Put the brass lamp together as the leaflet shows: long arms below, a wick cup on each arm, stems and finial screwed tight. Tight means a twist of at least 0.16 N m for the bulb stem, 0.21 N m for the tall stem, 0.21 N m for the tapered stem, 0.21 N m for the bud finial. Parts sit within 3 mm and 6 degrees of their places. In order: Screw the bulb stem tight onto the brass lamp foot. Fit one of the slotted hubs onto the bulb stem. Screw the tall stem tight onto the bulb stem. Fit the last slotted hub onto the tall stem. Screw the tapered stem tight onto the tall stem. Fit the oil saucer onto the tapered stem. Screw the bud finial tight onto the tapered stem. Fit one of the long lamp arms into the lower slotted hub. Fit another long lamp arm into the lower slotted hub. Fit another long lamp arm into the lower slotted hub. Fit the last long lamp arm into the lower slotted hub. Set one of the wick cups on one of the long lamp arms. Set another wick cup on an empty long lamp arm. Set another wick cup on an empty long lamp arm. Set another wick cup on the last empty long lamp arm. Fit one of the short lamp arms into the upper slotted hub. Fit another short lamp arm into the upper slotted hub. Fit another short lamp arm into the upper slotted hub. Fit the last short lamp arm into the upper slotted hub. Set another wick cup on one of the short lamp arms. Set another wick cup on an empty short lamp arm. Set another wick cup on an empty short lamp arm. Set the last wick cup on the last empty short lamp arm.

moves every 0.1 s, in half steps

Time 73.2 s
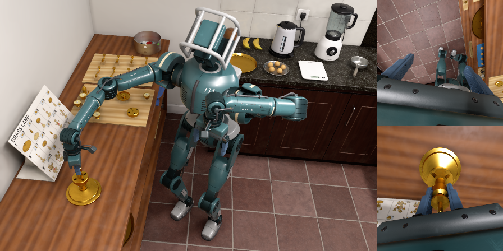C543 R392818501500600500514500401029e420754571 L533749479499600499418500557110e606707491

R500500500500612500500
R500500500501614498500e500492497
R500500500501614498500
R500500500500614500500
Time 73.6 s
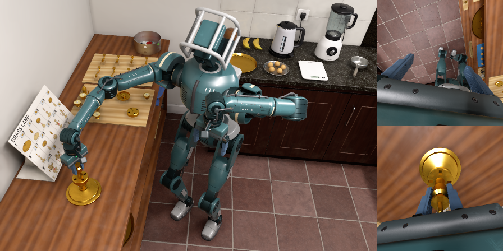C543 R392818501500600500436500423029e421753570 L533749479499600499418500557110e606707491

R500500500500614500500
R500500500501616498500
R502500501500616500500
R502500501500614500500
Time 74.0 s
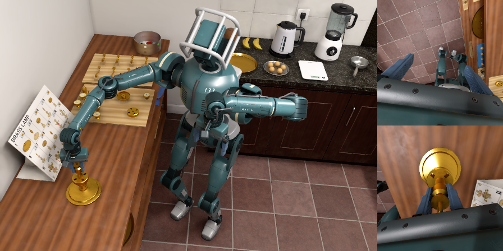C543 R392818501500600500400500498029e420752570 L533749479499600499418500557110e606707491

R500500500501614498500
R502500501500614500500
R502500501500614500500
R502500501501614498500e502490497 Le500502500
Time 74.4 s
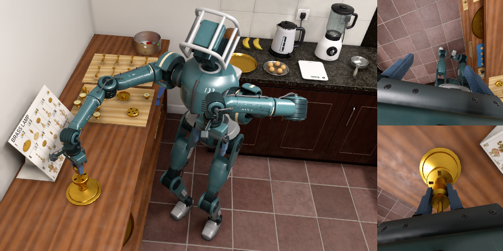C543 R392818501500600500432500573029e420752570 L533749479499600499418500557110e606707491

R502500501500614500500
R502500501500614500500
R502500501501614498500
R502500501501614498500
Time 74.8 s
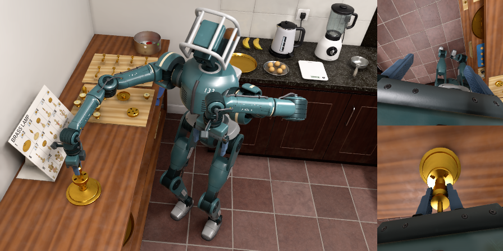C543 R392818501500600500510500600029e421750570 L533749479499600499418500557110e606707491

R502500501500614500500
R502500501501614498500
R502500501501614498500
R502502501500614500500
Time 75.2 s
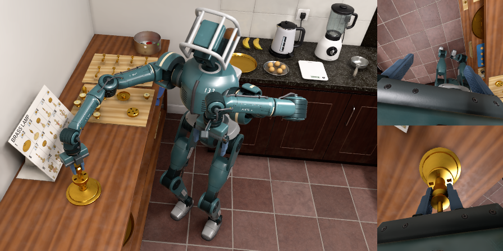C543 R392818501500600500581500559029e421750570 L533749479499600499418500557110e606707491

R502502501501614498500
R500502500501590498500
R500500500500544500500
R502500501500512500512
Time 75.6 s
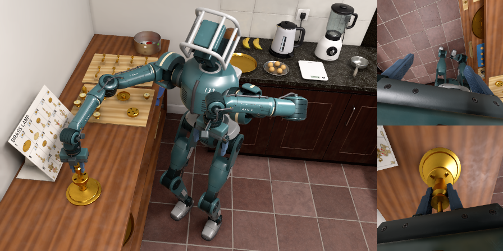C543 R392818501500600500600500502029e421749569 L533749479499600499418500557110e606707491

hold
hold
R498500499
R498500499500474500500
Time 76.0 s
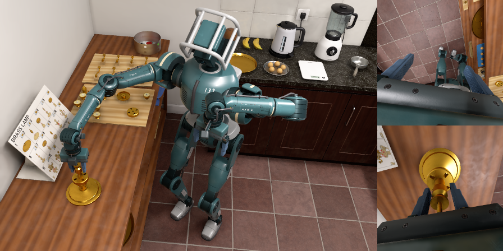C543 R392818502500600500600500501041e421749570 L533749479499600499418500557110e606707491

R500500500500430500500
R500500500500398500500
R500500500500388500500
R500500500500386500500
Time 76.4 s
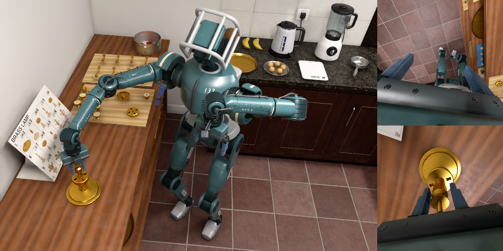C543 R392818501500600500579500561041e421750570 L533749479499600499418500557110e606707491

R500500500500384500500e500500500
R500500500500386500500
R500500500500388500500
R500502500500386500500
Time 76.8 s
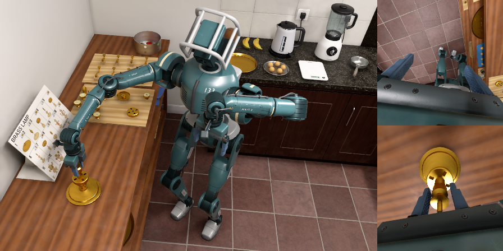C543 R392818502500600500506500600041e421751570 L533749479499600499418500557110e606707490

R498500499498386499500
R500500500498386499500
R500500500500386500500
R500500500500386500500
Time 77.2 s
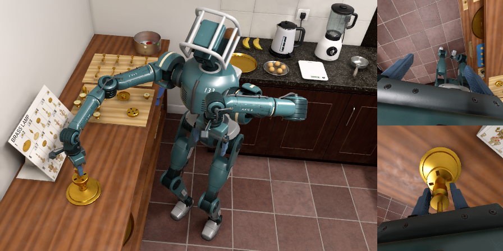C543 R392818502500600500429500570041e421752570 L533749479499600499418500557110e606707490

R500500500500386500500
R500500500499386502500
R500500500500386500500
R500500500500386500500
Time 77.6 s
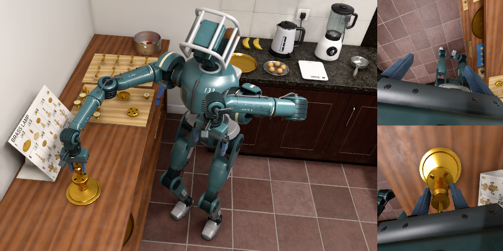C543 R392818502500600500400500494041e421753570 L533749479499600499418500557110e606707490

R500500500498386499500
R500500500498388499500e499498502
R500500500500386500500
R501500498500386500500
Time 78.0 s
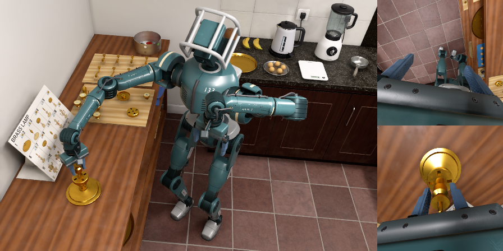C543 R392818501500600500439500421041e420753570 L533749479499600499418500557110e606707490

R500500500500386500500
R500500500500386500500
R499500502500386500500
R500500500500412500481
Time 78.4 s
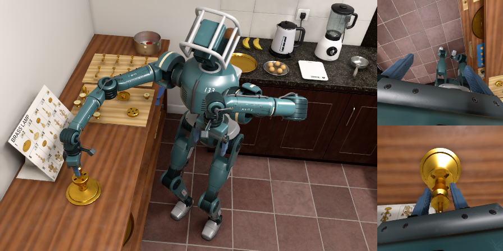C543 R392818502500600500518500402041e420754570 L533749479499600499418500557110e606707490

R500500500500456500500
hold
hold
hold
R500500500500500500492
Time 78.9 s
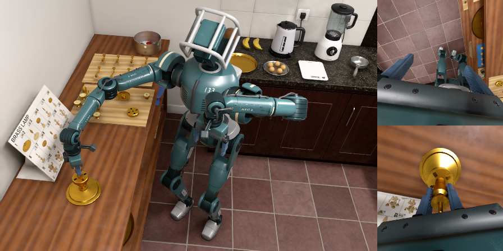C543 R392818502500600500537500407029e420754570 L533749479499600499418500557110e606707490

R500500500500526500500
R500500500500570500500
R500500500500602500500
R500500500500612500500
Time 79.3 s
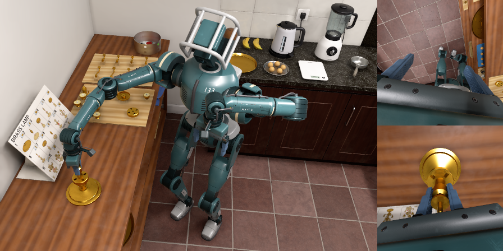C543 R392818501500600500494500400029e420754570 L533749479499600499418500557110e606707490

R500500500500614500500e498492499
R500500500500616500500
R500500500500614500500
R500500500500614500500
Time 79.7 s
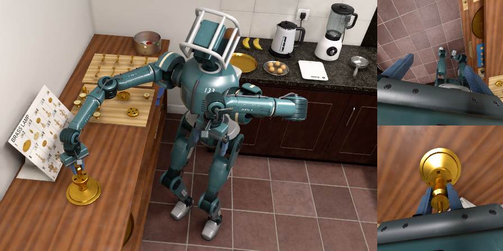C543 R392818501500600500421500439029e420753570 L533749479499600499418500557110e606707490

R500500500500614500500
R500500500501614498500
R502500501501614498500
R502500501501614498500
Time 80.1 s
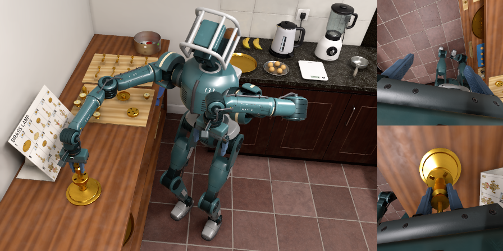C543 R392819501500600500402500519029e420752570 L533749479499600499418500557110e606707490

R502500501501614498500
R502500501501614498500e502490497 Le500502500
R502500501501614498500
R502500501501614498500
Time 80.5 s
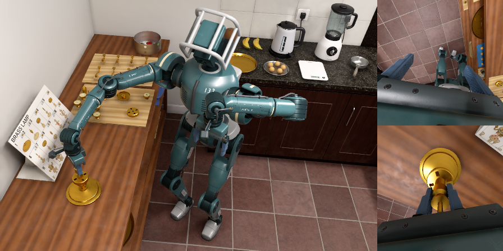C543 R392819501499600500449500586029e421751570 L533749479499600499418500557110e606707490

R502500501501612498500
R502500501501614498500
R502500501501616498500
R500500500500616500504
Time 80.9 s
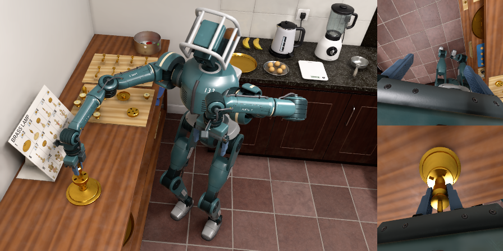C543 R392819501500600500529500596029e421750570 L533749479499600499418500557110e606707490

R499500502500618500500
R499500502500616500500
R499500502501614498500
R499500502501616498500
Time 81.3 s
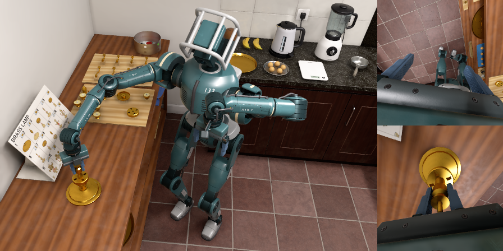C543 R392818501500600499591500541029e421750570 L533749479499600499418500557110e606707490

R502500501501592498500
R500500500503546500500
hold
R500500500
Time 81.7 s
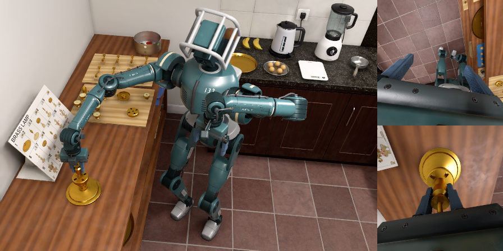C543 R392818502500600500600500502030e421749569 L533749479499600499418500557110e606707490

hold
R500500500500502500522
hold
hold
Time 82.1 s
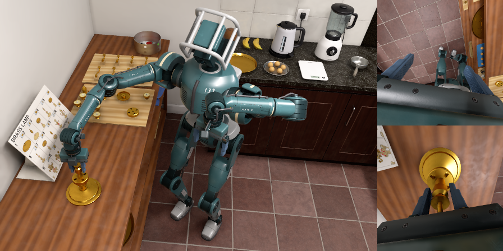C543 R392818502499600500600501501044e421749570 L533749479499600499418500557110e606707490

hold
hold
hold
R500486500
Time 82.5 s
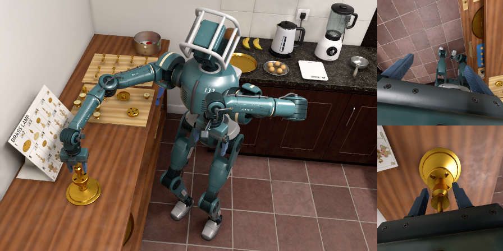C543 R392818502500600500600500501052e421749569 L533749479499600499418500557110e606707490

R500464500
R502452514
R502460540e475460547
R500474574500496500500e462458582
